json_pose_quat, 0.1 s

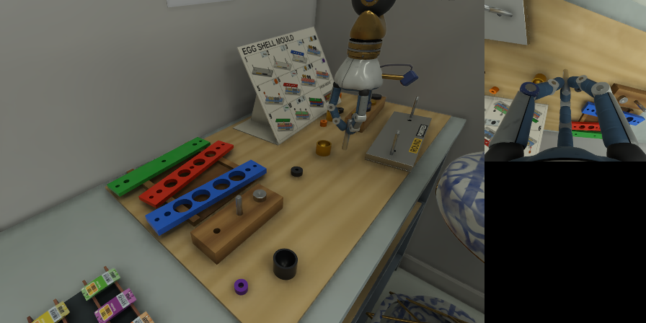R 423 74 144, 0 1 -100, 24 97 1, 7, tips 0 -10 146, 11 6 146, -9 6 146. Base. Camera 201 628 425, 60 -58 -55, -72 -70 -5
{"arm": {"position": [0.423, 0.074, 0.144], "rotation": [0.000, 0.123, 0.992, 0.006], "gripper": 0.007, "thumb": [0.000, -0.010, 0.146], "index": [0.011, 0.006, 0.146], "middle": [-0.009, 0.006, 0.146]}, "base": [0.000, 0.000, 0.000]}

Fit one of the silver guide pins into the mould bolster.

{"arm": {"position": [0.413, 0.024, 0.140], "rotation": [0.000, 0.108, 0.994, -0.001], "gripper": 0.000, "thumb": [0.000, 0.001, 0.140], "index": [-0.005, -0.003, 0.137], "middle": [0.005, -0.002, 0.137]}}
